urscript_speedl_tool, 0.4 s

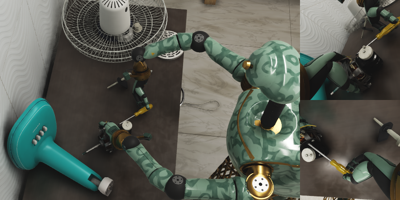R 31 1573 884, 41 44 -80, -36 88 30, 9, tips 11 27 104, 18 48 105, 4 50 105. L -88 1567 763, -13 99 11, 61 17 -78, 71, tips 4 1 104, 19 -85 106, 3 -81 105. Camera 1615, 3 86 50, 100 -3 0

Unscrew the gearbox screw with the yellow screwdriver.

speedl(in_tool([-0.007, 0.012, 0.000, 0.00, 0.00, 0.00]), a=5) # right
rq_move(253) # right
set_thumb([-0.005, -0.033, 0.026]) # right
set_index([0.002, 0.023, 0.016]) # right
set_middle([-0.001, 0.014, 0.007]) # right
speedl(in_tool([0.000, 0.000, 0.000, 0.00, 0.00, 0.00]), a=5) # left
rq_move(78) # left
set_thumb([0.000, 0.000, 0.000]) # left
set_index([0.000, 0.000, 0.000]) # left
set_middle([0.000, 0.000, 0.000]) # left
